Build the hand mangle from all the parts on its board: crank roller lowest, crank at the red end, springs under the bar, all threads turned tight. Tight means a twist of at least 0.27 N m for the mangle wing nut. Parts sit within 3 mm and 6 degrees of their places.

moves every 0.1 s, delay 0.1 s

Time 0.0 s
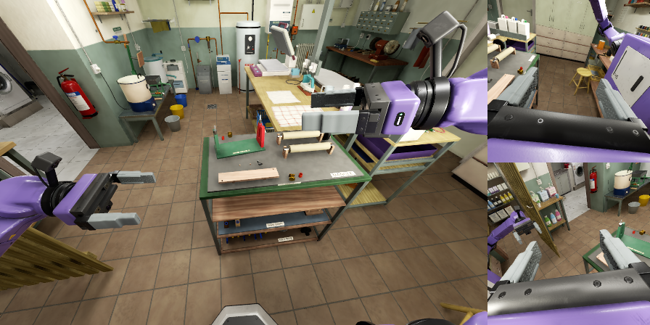C544 R530533321412525540542505591094e633564254 L450572301599509511511498401094e371595219

hold
B503500498
B511500493
B523500486
B535499478
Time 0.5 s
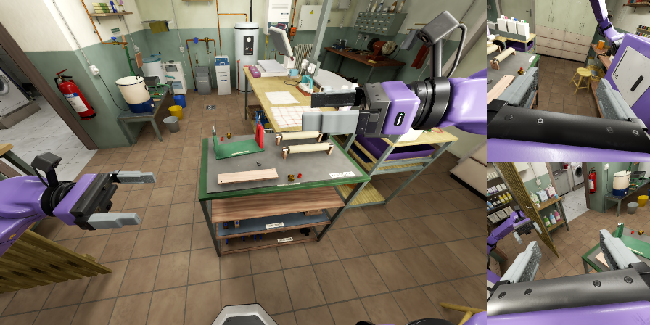C544 R530533322412524540542504591094e634565256 L450572301599509511511499401094e371595221

B545499471
R501502506 B553498467
B560498464
B565498461
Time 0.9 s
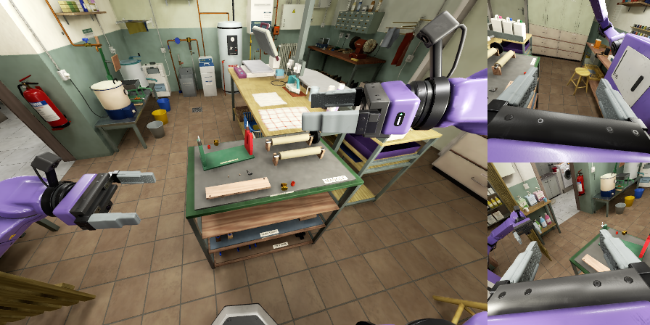C544 R530533321412525540542505591094e634564254 L450572301599509511511498401094e371595219

L501500501 B567498460
B567497458
B565497459
B561498463
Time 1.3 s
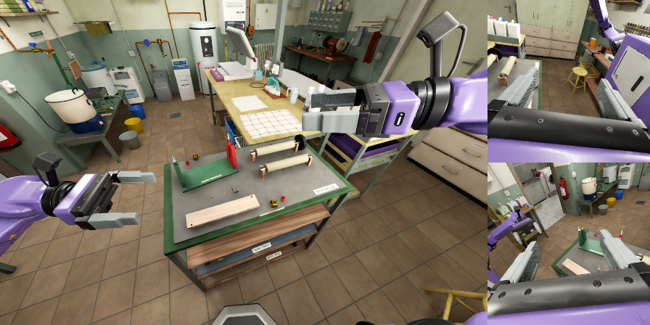C544 R530534321412525540542505591094e634564253 L450572301599509511511498401094e371594219

B556498468
B548499471
R500499497 B538499477
B527499484
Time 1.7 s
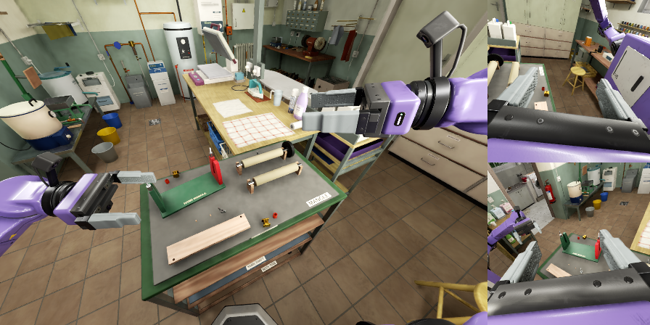C544 R530534321412525540542505591094e634564253 L450572300599509511511498401094e371594218

R500498495 B516499490
B506500494
B500500485
B499500467
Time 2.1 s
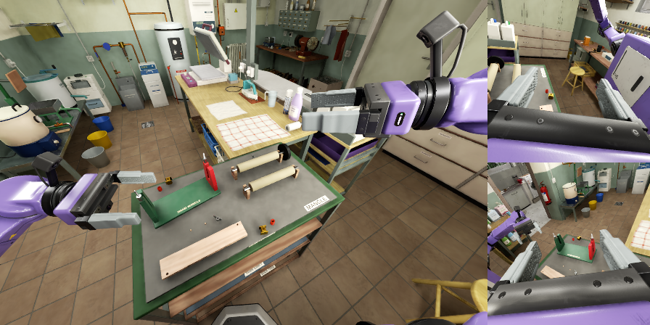C544 R530533321412525540542505591094e634564254 L450572301599509511511498401094e371594219

B500500449
R503501502 L503500502 B500500439
B500500437
B500500442
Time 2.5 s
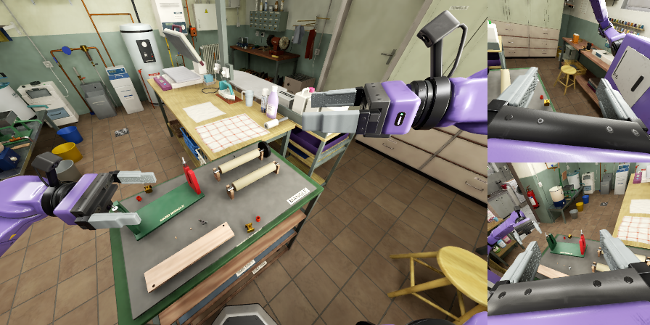C544 R530534321412525540542505591094e633564253 L450572301599509511511498401094e371594219

B500500453
B500500470
L498500500
R498500501 L498500500
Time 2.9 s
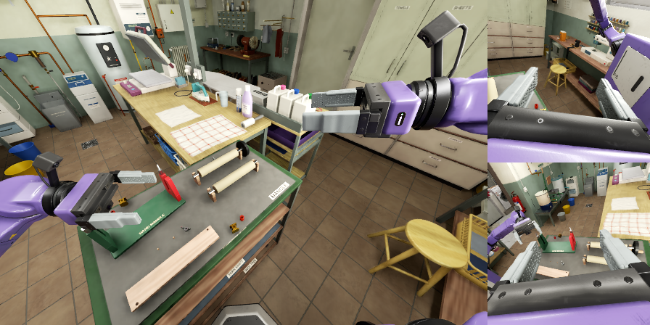C544 R530533321412524540542505591094e633565254 L450572301599509511511498401094e371594220

hold
L499500499
hold
hold
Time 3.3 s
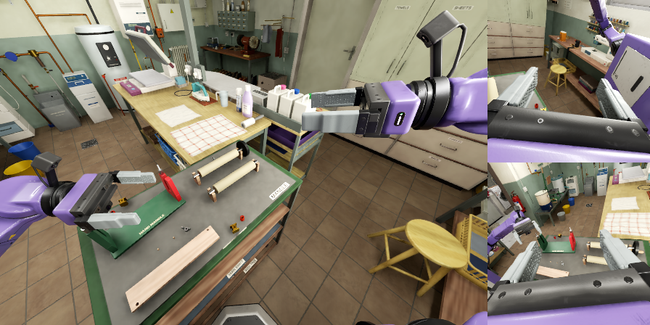C544 R530533321412525540542505591094e634564254 L450572301599509511511498401094e371595219

hold
hold
hold
hold
hold
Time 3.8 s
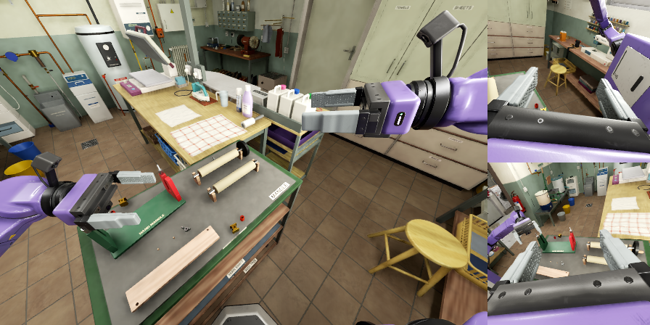C544 R530533321412525540542505591094e634564254 L450572301599509511511498401094e371595219

L503505508501498502478
L506510518501496504500
L511520534502493508500
L516528547503490512500
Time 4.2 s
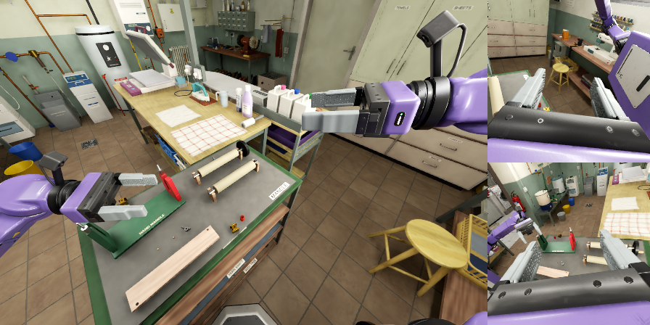C544 R530533321412525540542505591094e634564254 L452575306598513515515500401072e370591222

L519534557504488515500
L520536561504486516500
L520537563504485516500
L519537564504485516500
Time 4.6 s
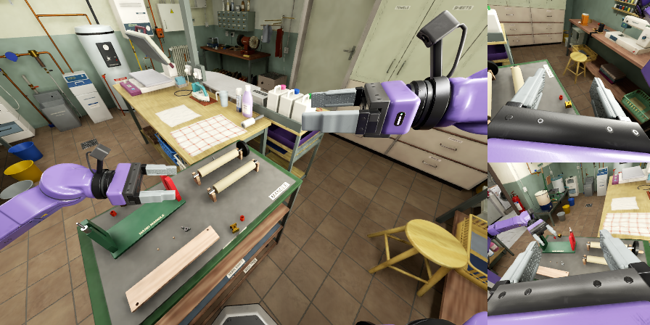C544 R530533321412525540542505591094e634564254 L458586325592528528528507404072e368573235

L519538564505485516500e515452555
L519537564505485516500e520467558
L519537563505485516500e524476558
L519536563505486515500e531477560
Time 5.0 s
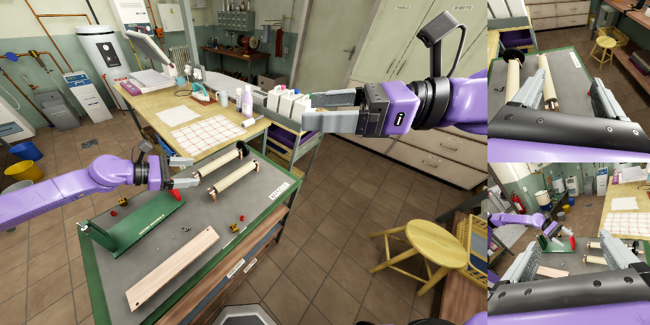C544 R530533321412525540542505591094e633564254 L464598346579542544540518410072e373559254

L520535563505486515500e541469560
L520535563505486515500e553462560
L519535562505485516500e567457559
L518535562505485516500
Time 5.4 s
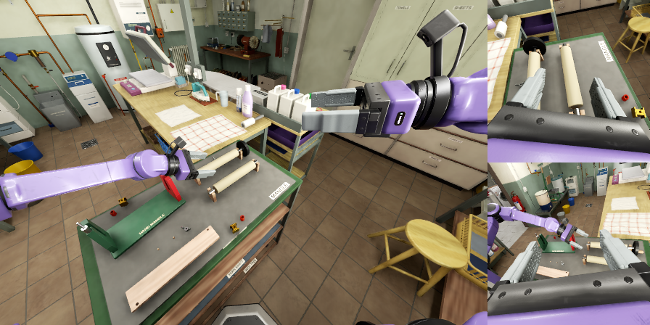C544 R530533321412525540542505591094e634564254 L470610366563552557549530418072e389548274

L518534562505485516500
L517533562505486516500
L516532563505486517500e618487539
L516531562505486516500e620505531
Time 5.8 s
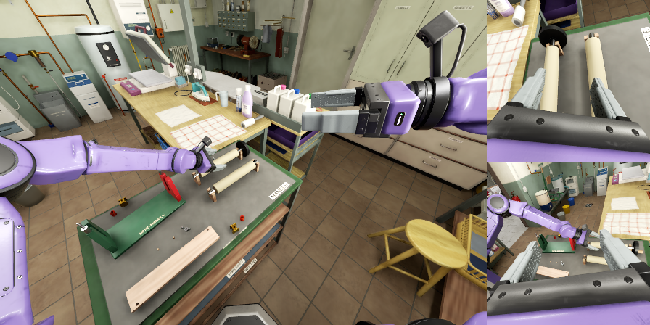C544 R530533321412525540542505591094e633564254 L475623387543560568555542428072e420539290

L517530558505486515500
L517527552505488514500
L514522537505491510500
L510518522504494507500
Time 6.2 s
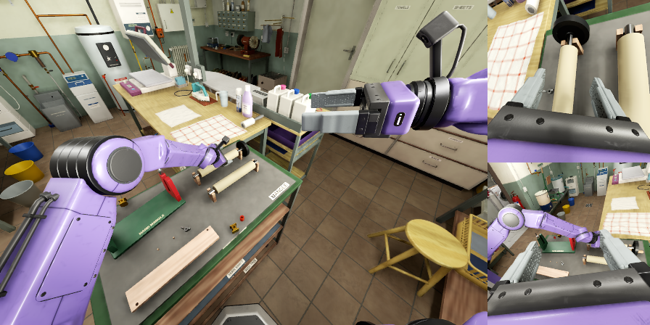C544 R530534321412525540542505591094e633564254 L480633404524562575556554438072e450549297

L505511510
hold
L500502501
hold
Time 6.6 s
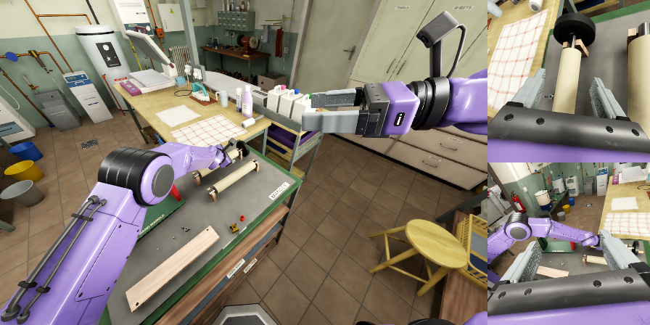C544 R530533321412525540542505591094e633564254 L481635407520561577556557440072e457553298

hold
hold
L497506503
L495512506
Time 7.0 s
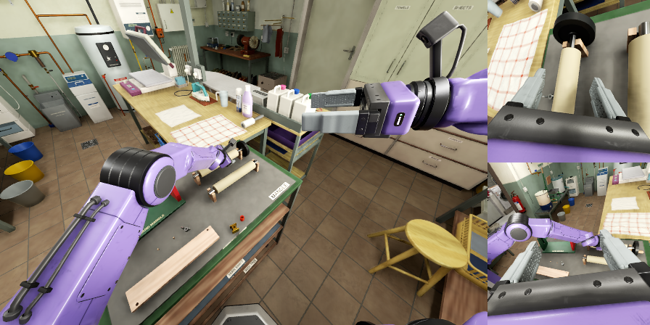C544 R530534321412525540542505591094e633564254 L481636407519561577556558440072e457553298

L491521511
L489527514
L489526513
L490520510
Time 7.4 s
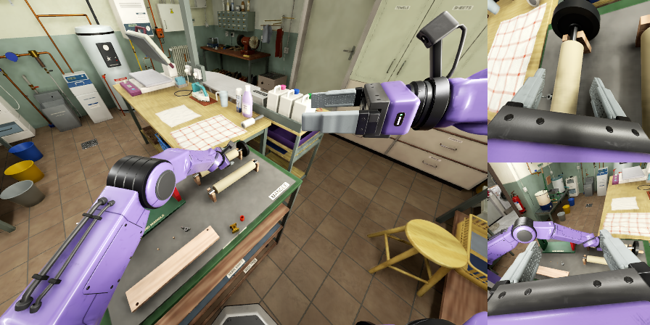C544 R530534321412525540542505591094e633564254 L478644411519561577556557440072e453562301

hold
L497504502
hold
L500500500500500500462
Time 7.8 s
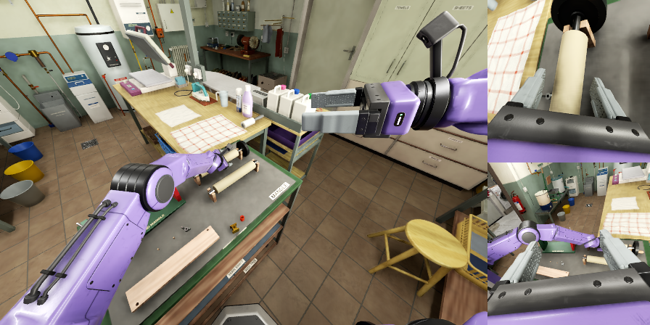C544 R530533321412525540542505591094e633564254 L477646412519561577556557440072e451566302

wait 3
L500500500
hold
hold
L500494500
L500487500
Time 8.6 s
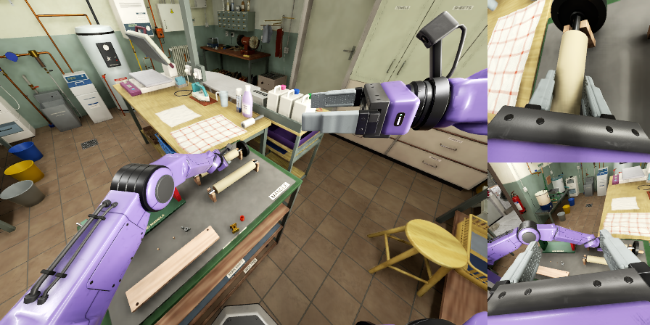C544 R530534321412525540542505591094e633564254 L477646412519561577556557440043e451566302

L500479500
L500469500
L499459498
L497447494501499500500
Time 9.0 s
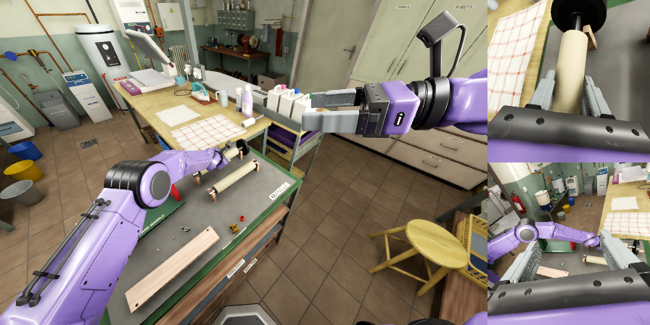C544 R530534321412525540542505591094e634564253 L477641412519562576556557440043e450560301

L493439488
L489435480501498500500
L483438470501498500500
L478444461501497500500
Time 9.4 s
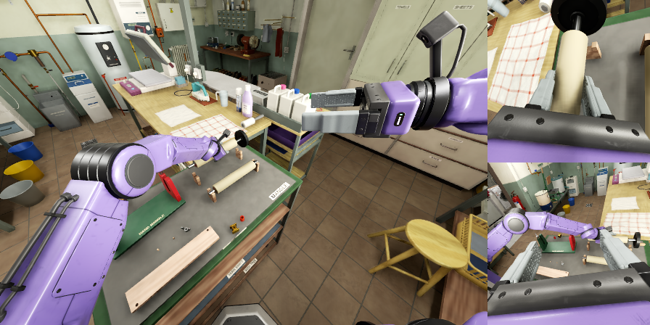C544 R530534321412525540542505591094e634564253 L474623408518562577557557441043e448542294

L472454452
L469464446501497500500
L466474442500497500500
L465482440500497500500
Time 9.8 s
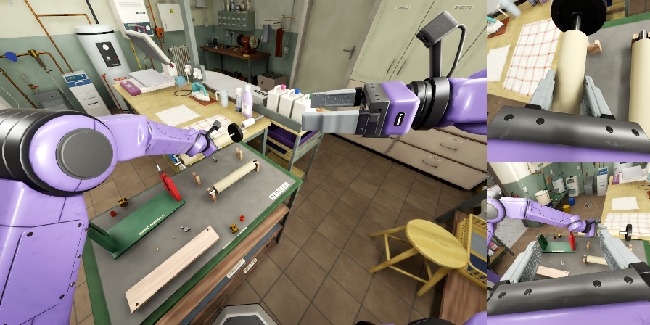C544 R530534321412525540542505591094e634564253 L466608393516561578558557443043e448523281

L463486439500497500500
L461488439500497500500
L459489441500497500500
L456488443500497500500
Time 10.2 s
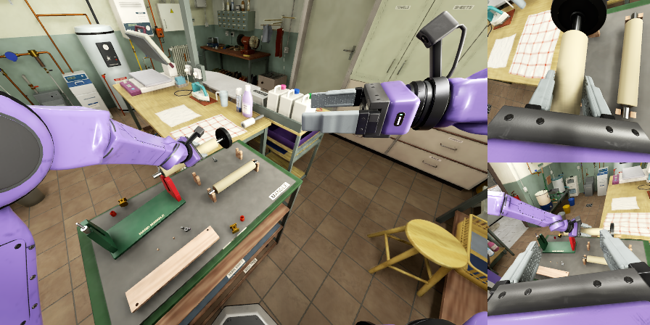C544 R530534321411525540542505591094e633564253 L454604373514561578560557444043e447513266

L453488446501497500500
L451487449501497500500
L453488458501497500500e503490469
L457489467e536498482
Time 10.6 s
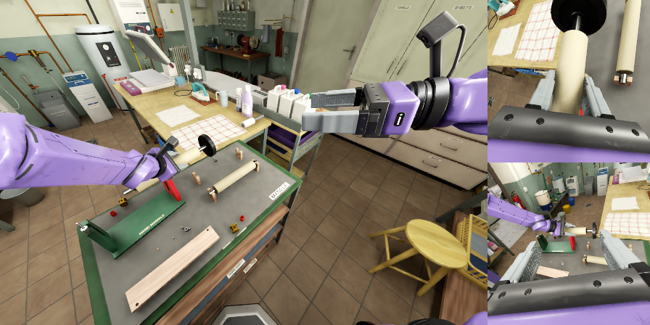C544 R530534321412525540542505591094e634564254 L439601355512561578561557446043e441506253

L459489473500498500500e550504494
L454490477499497500500e528503498
L445492479e500501502
L442509483500496500500e484504516
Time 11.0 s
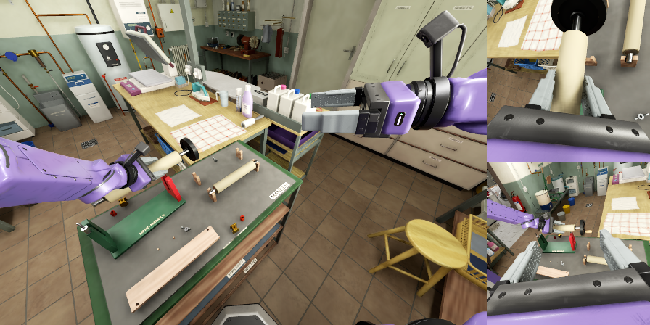C544 R530534321412525540542505591094e633564253 L425598347511561578562557447043e450507251

L446528486e475509531
L462545491
L478550495500497501500
L491543497
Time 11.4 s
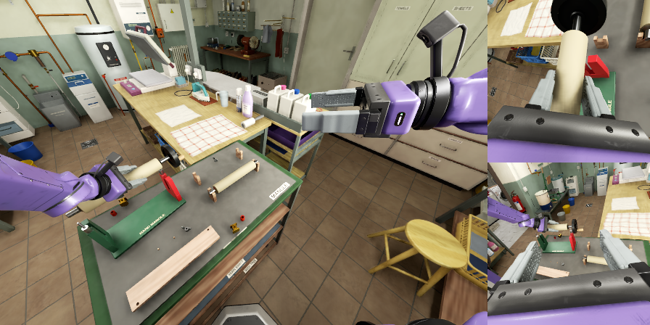C544 R530533321412525540542505591094e634564254 L410607343510561579564557448043e442510263

L497531497
L499517496
hold
hold
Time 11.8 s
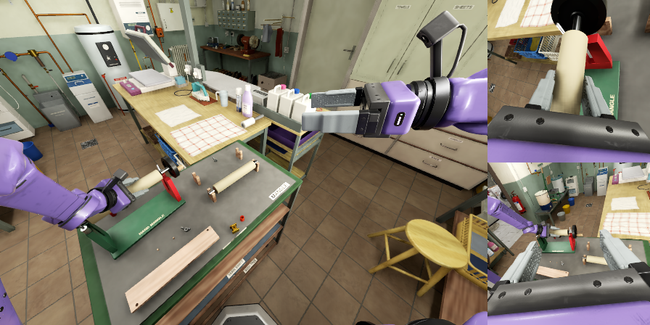C544 R530533321412525540542505591094e634564253 L407618342508561579565557449043e438514269

L500498499
hold
hold
hold
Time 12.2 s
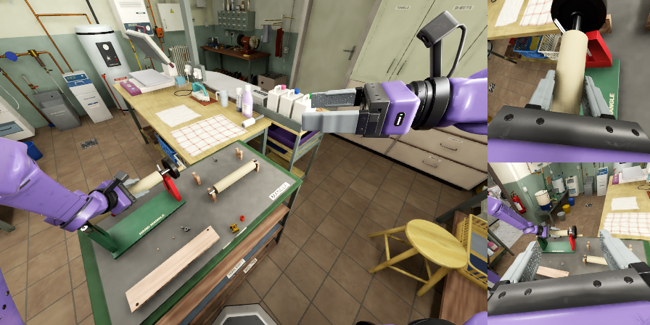C544 R530534321412525540542505591094e634564253 L407619342508561579565557449043e438514269

hold
L501496498
L501496498
hold
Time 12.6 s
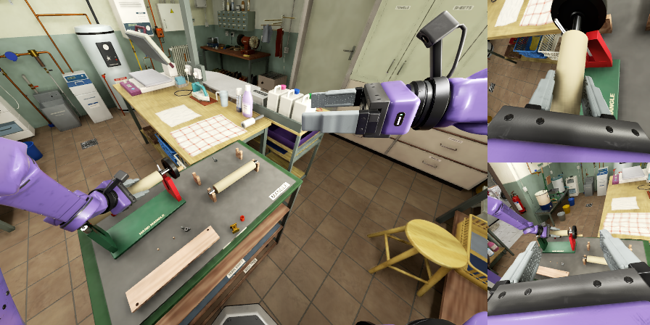C544 R530533321412525540542505591094e634564254 L407618342508561579565557449043e438514269

L501497498501500500500
hold
hold
hold
L500501499
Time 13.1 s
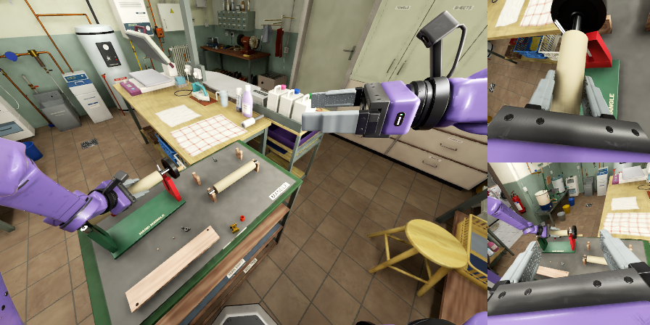C544 R530533321412525540542505591094e634564254 L408618342508561579565557449043e438514269

L500504500
L500507500501500500500
L500508500e499507510
L500509499e499508510
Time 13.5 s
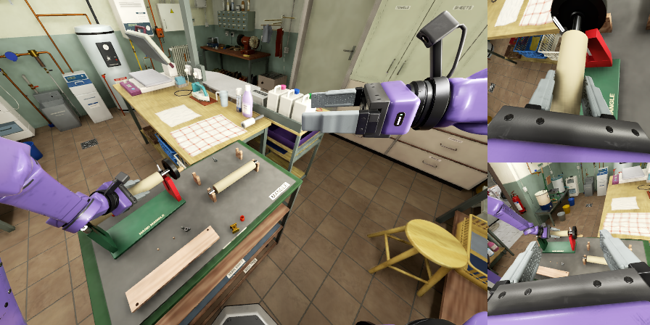C544 R530533321412525540542505591094e634564254 L407621342508561579565557450043e437516271

L500511498e498508511
L501516498e494511513
L501522498
L500531499
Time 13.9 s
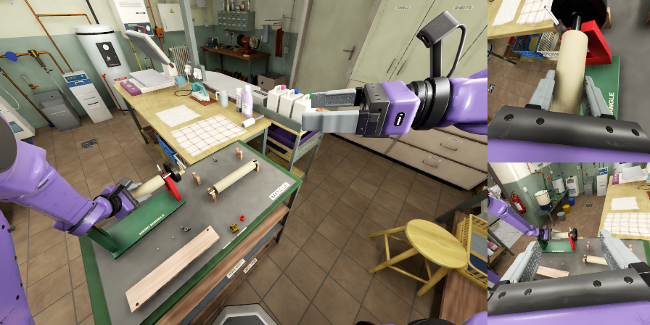C544 R530533321412525540542505591094e634564254 L407627342508561579565557449043e435519276

L500537499
L500539499
L500535499
L501526498
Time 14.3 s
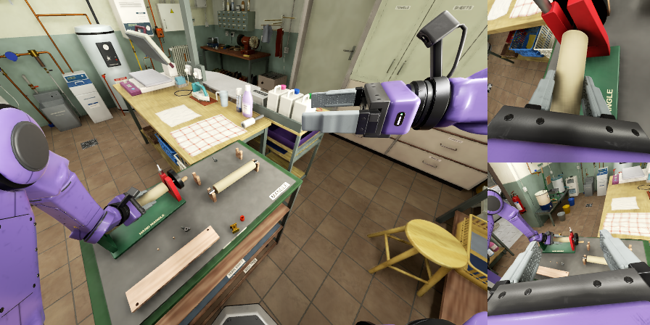C544 R530533321412525540542505591094e634564254 L407640342508560579565557450043e430528284

L500516498
L501507498
hold
hold
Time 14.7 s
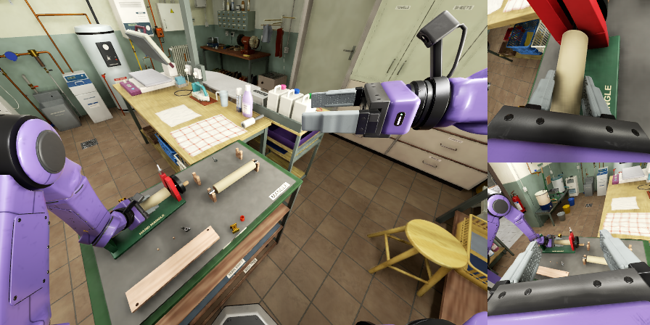C544 R530533321412525540542505591094e634564254 L407644342507561579564557449043e429531287

hold
hold
L500500500501500500511
hold
hold
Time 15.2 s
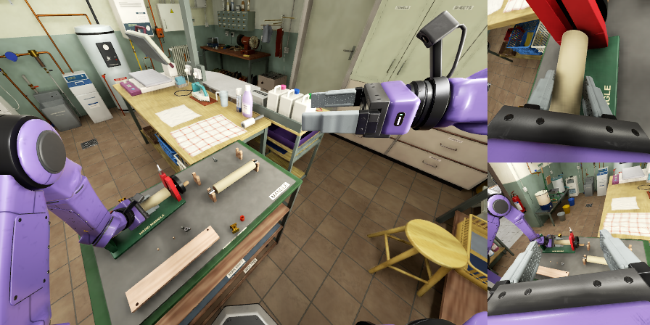C544 R530533321412525540542505591094e633564254 L407644342507561579564558450054e428531287

hold
L501499499e504500500
L504493497
L508485494
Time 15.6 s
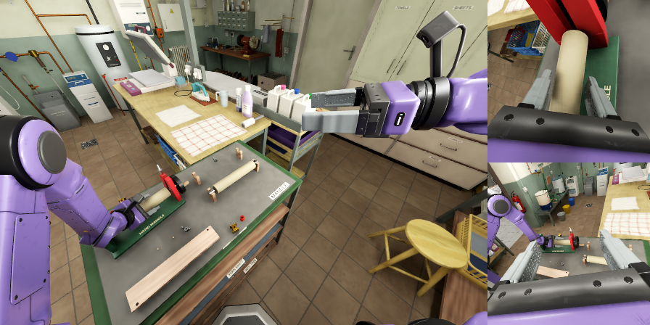C544 R530533321412525540542505591094e634564254 L408644342507560579564558450054e429531287

L513475490
L516467489499500499518
L521458496498501498500
L527452505498502497500e530465462
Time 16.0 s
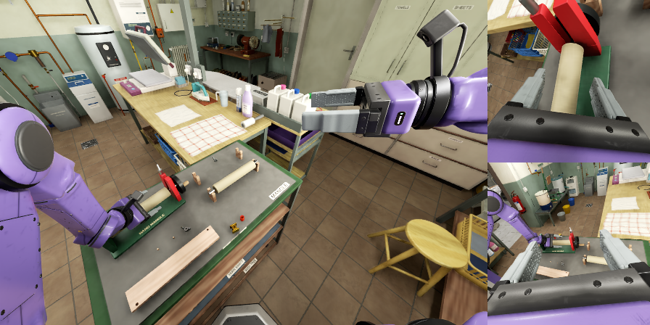C544 R530533321412525540542505591094e633564254 L412634339508561579565557449072e435522280

L538457516497503497500
L549468524496503497500
L559481529496503496500
L563491532496503496500
